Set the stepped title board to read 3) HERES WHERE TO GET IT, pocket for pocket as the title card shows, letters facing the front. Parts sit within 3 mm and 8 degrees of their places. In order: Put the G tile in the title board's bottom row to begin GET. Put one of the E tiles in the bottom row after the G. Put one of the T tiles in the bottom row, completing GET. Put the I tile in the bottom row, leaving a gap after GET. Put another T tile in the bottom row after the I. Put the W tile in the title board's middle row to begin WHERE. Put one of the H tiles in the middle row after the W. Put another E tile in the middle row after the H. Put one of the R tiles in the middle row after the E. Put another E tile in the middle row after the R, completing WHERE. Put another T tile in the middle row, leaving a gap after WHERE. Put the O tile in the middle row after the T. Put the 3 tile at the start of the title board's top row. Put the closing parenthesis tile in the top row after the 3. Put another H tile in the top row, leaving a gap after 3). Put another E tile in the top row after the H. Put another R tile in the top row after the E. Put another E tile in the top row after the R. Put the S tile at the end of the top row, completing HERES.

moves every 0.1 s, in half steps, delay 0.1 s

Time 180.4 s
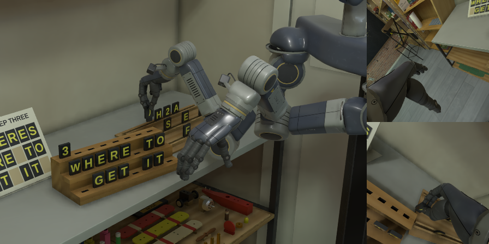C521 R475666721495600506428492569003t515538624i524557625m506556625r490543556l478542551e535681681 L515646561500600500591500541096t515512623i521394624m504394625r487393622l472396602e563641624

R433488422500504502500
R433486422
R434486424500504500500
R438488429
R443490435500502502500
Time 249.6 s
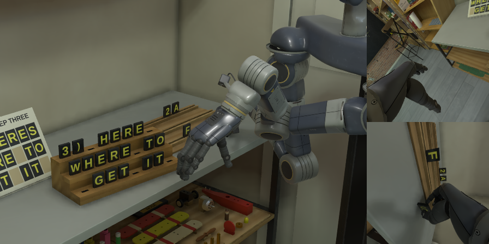C521 R546703766526577558409499542007t515530624i515563625m506543574r490540566l478539559e592693666 L515646561500600500591500541096t515512623i521394624m504394625r487393622l472396602e563641624

Rt500503500
Rt500503500i501495500
Rt500503500i501495500
Rt500503500i501495500
Rt500503500
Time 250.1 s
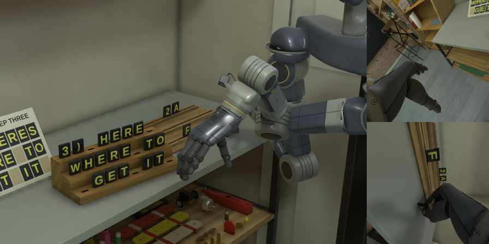C521 R546703766526577558409499542000t515535624i516557626m506543574r490540566l478539559e592693666 L515646561500600500591500541096t515512623i521394624m504394625r487393622l472396602e563641624

Rt500502499i500497498
Rt501506498i501493497m500500497r500500497l501500498
hold
Rt500507498m500500497r500500497l501500497
Rm500500497r500500497
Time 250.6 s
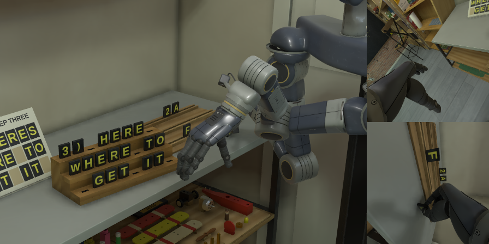C521 R546703766526577558409499542000t515535624i516555625m506544572r490540564l479539558e592693666 L515646561500600500591500541096t515512623i521394624m504394625r487393622l472396602e563641624

Rm500500497l500500498
Rt501506498m500500497r500500497l500500498
hold
Rm500500497r500501497l501501498
hold
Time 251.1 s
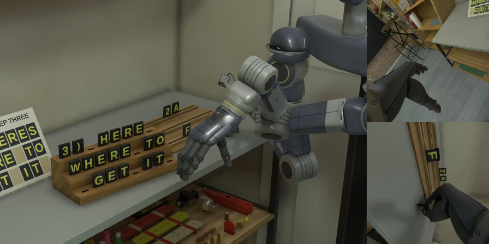C521 R546703766526577558409499542000t515536624i516555625m506544568r490540560l479539555e592693666 L515646561500600500591500541096t515512623i521394624m504394625r487393622l472396602e563641624

hold
R502490500m500501498r500501499l500501499
R502482500
R502480500
R504480499
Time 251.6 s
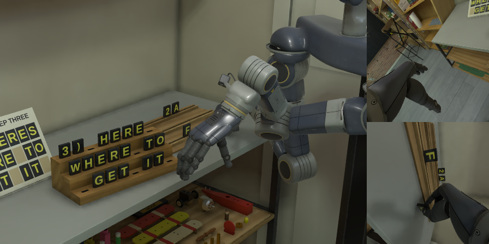C521 R546701766526577558409499542000t515536624i516555625m506545564r490542558l479541553e591694667 L515646561500600500591500541096t515512623i521394624m504394625r487393622l472396602e563641624

R504468499
R502456500496502501500
R500442500487504506500
R498430500477506511500
R494426497472508514500
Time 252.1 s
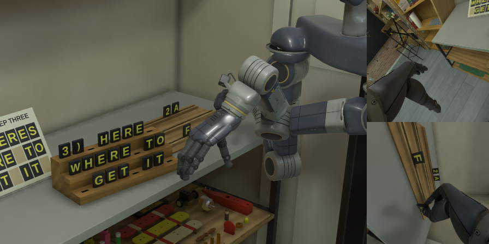C521 R546689766525581552410499544000t515536624i516555625m506545564r490542558l479541553e581695673 L515646561500600500591500541096t515512623i521394624m504394625r487393622l472396602e563641624

R487428492470510516500
R478434483470508516500
R471442476472508516500
R471458476475508513500
R473472481483506510500e416458509
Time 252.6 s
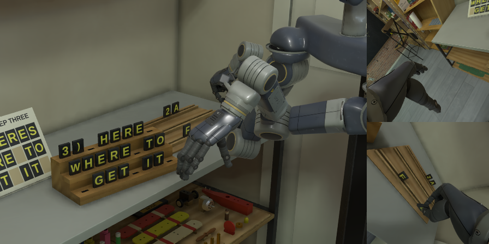C521 R539672761515595527414499551000t515536624i516555625m506545564r490542558l479541553e553688697 L515646561500600500591500541096t515512623i521394624m504394625r487393622l472396602e563641624

R476480485487506510500e371432472
R466488474481504511500e367414455
R455494463475504513500e399420453
R450494460474506515500e428434455
R450496460474508517500t502506498e443438453
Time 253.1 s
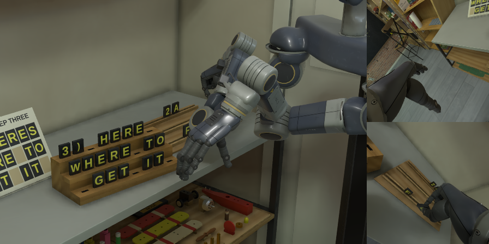C521 R528669753504600508417499556000t515536624i516555625m506545564r490542558l479541553e524670691 L515646561500600500591500541096t515512623i521394624m504394625r487393622l472396602e563641624

R448496460474510517500e451436448
R446498461474508517500e457432445
R448498460474508519500e461428447
R448498458475508521500e467424446
R448500458475508521500e473418445
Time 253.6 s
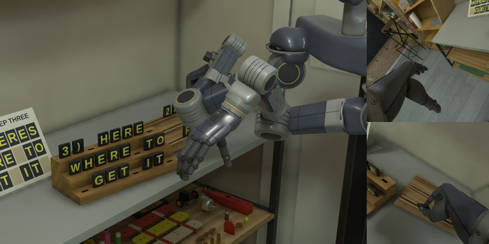C521 R513669741485597483422499563000t516536623i516555625m506545564r490542558l479541553e511652677 L515646561500600500591500541096t515512623i521394624m504394625r487393622l472396602e563641624

R448500460474508519500e479418448
R448500460476508519500e492442455
R448500458477508521500e501466458
R448500458477508523500e503472457
R450500458477508523500e505474461
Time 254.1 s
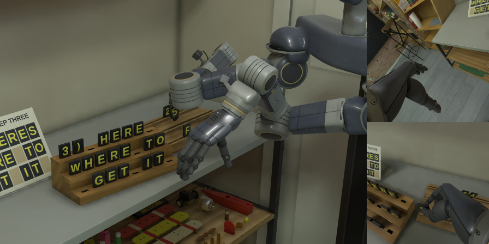C521 R496669729465586462427500569000t516536623i516555625m506545564r490542558l479541553e506634664 L515646561500600500591500541096t515512623i521394624m504394625r487393622l472396602e563641624

R450500458477508523500e505470459
R450500460479510523500
R455504463480508521500
R468512474486506516500
R484516484491504509500
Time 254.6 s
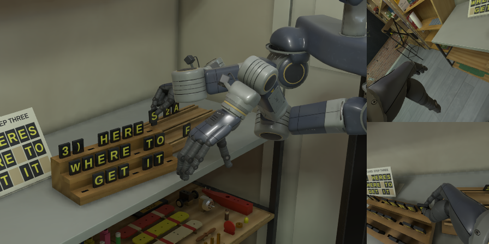C521 R482670718445567450432500574000t516536623i516555625m506545564r490542558l479541553e508627654 L515646561500600500591500541096t515512623i521394624m504394625r487393622l472396602e563641624

R495510495497502504500
hold
R504498499
hold
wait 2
R502496498505500495500
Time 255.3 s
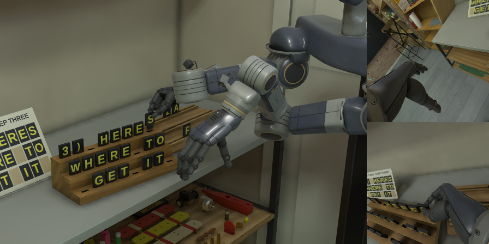C521 R480672716443564449434500575000t516536623i516555625m506545564r490542558l479541553e509627653 L515646561500600500591500541096t515512623i521394624m504394625r487393622l472396602e563641624

R499496496513500490500
R497496494517500488500
R497496492516500486500
R495496495514502486500e517498461
R496496497515502488500
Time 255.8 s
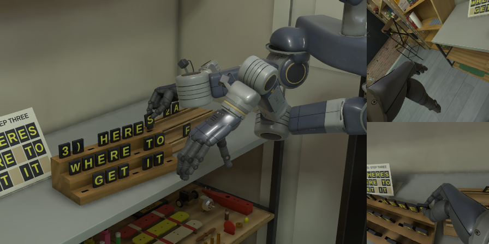C521 R479672716449574456433498575000t516536623i516555625m506545564r490542558l479541553e512628646 L515646561500600500591500541096t515512623i521394624m504394625r487393622l472396602e563641624

R499500496511500493500
R502506498
R502508500
R502508500
R504506498498500502500
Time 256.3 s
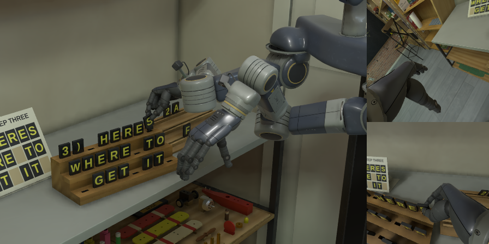C521 R478673715454580462434497575000t516536623i516555625m506545564r490542558l479541553e514629641 L515646561500600500591500541096t515512623i521394624m504394625r487393622l472396602e563641624

R504504498495500507500
R504502501489500511500
R504502501486500516500e485494526
R506506503486500516500
R509508505488500514500
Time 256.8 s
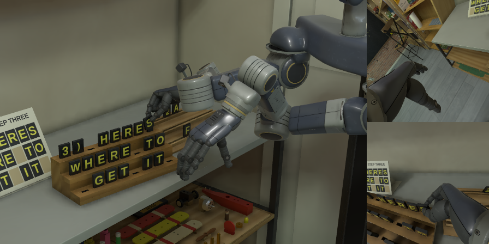C521 R478674715448574457434497575000t516536623i516555625m506545564r490542558l479541553e512629645 L515646561500600500591500541096t515512623i521394624m504394625r487393622l472396602e563641624

R509508505491500509500
R506506501
R504506499498500502500
R504506501
R506504501
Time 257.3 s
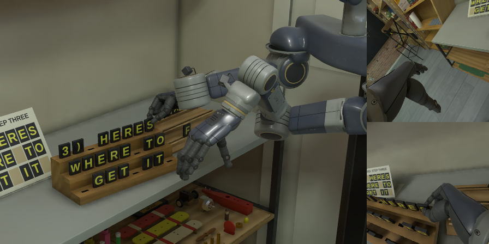C521 R479677716442566452434497575000t516536623i516555625m506545564r490542558l479541553e510630650 L515646561500600500591500541096t515512623i521394624m504394625r487393622l472396602e563641624

R504502499
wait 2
Rt500504499i500495498
Rt500501500i500499500
Rt500499500i500501500
Rt500498500i500502500
Rt500497500i500504500
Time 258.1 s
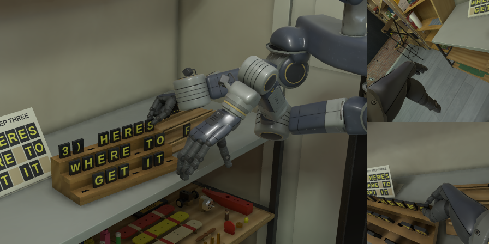C521 R480677716442566452434497575001t516535624i516556625m506545564r490542558l479541553e510631651 L515646561500600500591500541096t515512623i521394624m504394625r487393622l472396602e563641624

Rt500495500i499506500m500500501
Rt500487500i499515500m500499505r500499504l500500502
Rt500480501i499521500m500500504l500500503
Rt499485501m500499507l500499503
Rt499491500r500500502l500500503
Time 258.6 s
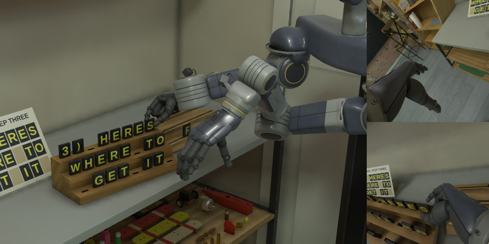C521 R479678716442566452434497575025t516519624i515574625m506544568r490541561l479541555e510631651 L515646561500600500591500541096t515512623i521394624m504394625r487393622l472396602e563641624

Rm500499505r500500502l500500502
Ri500501500l500500502
Rr500500502
Rr500500502
Rl500499501
Rr500500502
R502496500
R502494500l501499501
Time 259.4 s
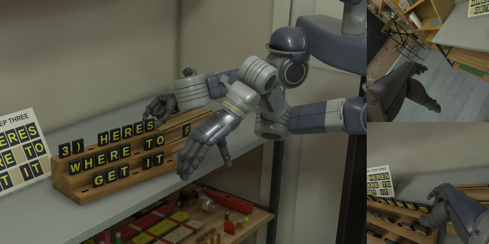C521 R479678716442566452434497575033t515513624i515580625m506543574r490541565l478540558e510631651 L515646561500600500591500541096t515512623i521394624m504394625r487393622l472396602e563641624

R504490499
R506478501
R509464505e495478507
R522454517
R538446529
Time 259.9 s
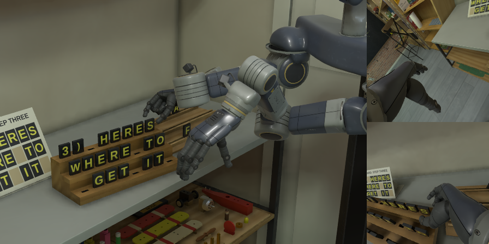C521 R480673717442566452434497575033t515513624i515580625m506543574r490541566l479539559e509629651 L515646561500600500591500541096t515512623i521394624m504394625r487393622l472396602e563641624

R554448541
R564454546
R564462544e484496583
R557470539e488474578
R549476532e493464569
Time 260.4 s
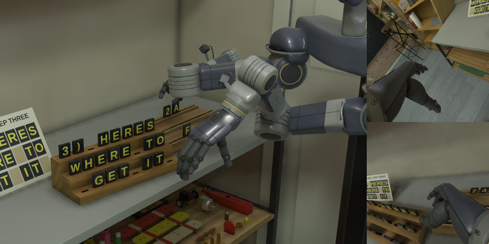C521 R494660728442566452435497576033t515513624i515580625m506543574r490541566l479539559e505627669 L515646561500600500591500541096t515512623i521394624m504394625r487393622l472396602e563641624

R542480527e498462563
R540482527e501454558
R535486524e504452550
R522492513e506468529
hold
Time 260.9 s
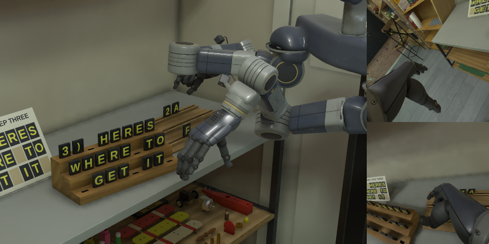C521 R505655736442566452434497575033t515513624i515580625m506543574r490541566l479539559e505615687 L515646561500600500591500541096t515512623i521394624m504394625r487393622l472396602e563641624

hold
hold
hold
hold
hold
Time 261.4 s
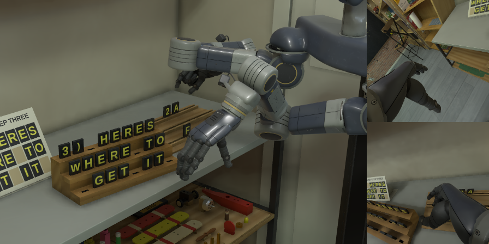C521 R506655737442566452434497575033t515513624i515580625m506543574r490541566l479539559e505614688 L515646561500600500591500541096t515512623i521394624m504394625r487393622l472396602e563641624

R504500499
hold
hold
hold
hold
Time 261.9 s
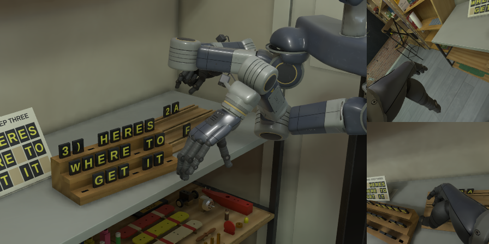C521 R506655737442566452434497575033t515513624i515580625m506543574r490541566l479539559e505614689 L515646561500600500591500541096t515512623i521394624m504394625r487393622l472396602e563641624

hold
hold
hold
hold
hold
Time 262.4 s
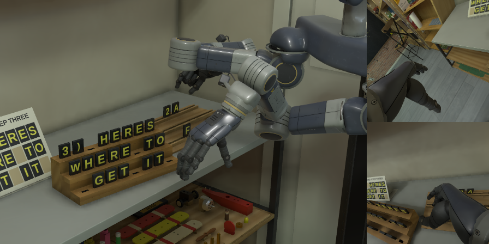C521 R506655737442566452434497575033t515513624i515580625m506543574r490541566l479539559e505614689 L515646561500600500591500541096t515512623i521394624m504394625r487393622l472396602e563641624

done
